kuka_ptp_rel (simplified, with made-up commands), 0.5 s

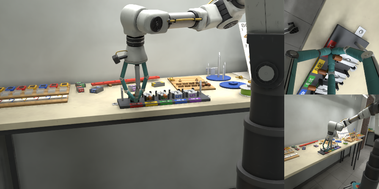R joints 56 35 -84 117 48 -96 120, 504 -107 33, 16 -14 -98, 74 -64 21, 2, tips 0 -8 200, 6 3 199, -6 3 199. Torso joints 419. Base. Camera -183 697 342, 61 -75 -27, -78 -63 -3

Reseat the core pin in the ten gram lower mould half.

PTP_REL {A1 0.02, A2 -0.01, A3 0.07, A4 0.21, A5 0.06, A6 -0.20, A7 0.13}
GRIP(0.9)
